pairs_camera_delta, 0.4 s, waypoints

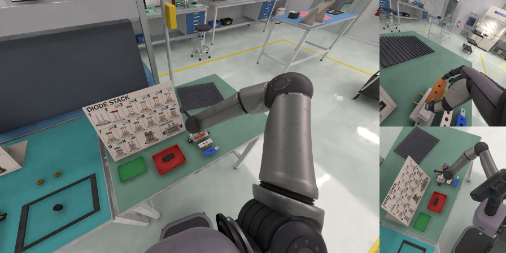R 56 -15 706, -22 24 95, 87 -40 30, 42, tips 13 1 104, 12 74 105, 6 38 53, -9 37 47. Base. Head -18 52. Camera 674, 0 -61 -79

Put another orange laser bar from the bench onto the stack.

position x=-3 y=+2 z=+0 grip=-15 thumb thumb_x=+0 thumb_y=+20 thumb_z=-1 index index_x=+2 index_y=-17 index_z=-1 middle middle_x=+0 middle_y=+0 middle_z=+0 ring ring_x=+0 ring_y=-1 ring_z=+1 | base forward=+0 left=+0 turn_left=+0.0 | head pan=+0.0 tilt=-0.2
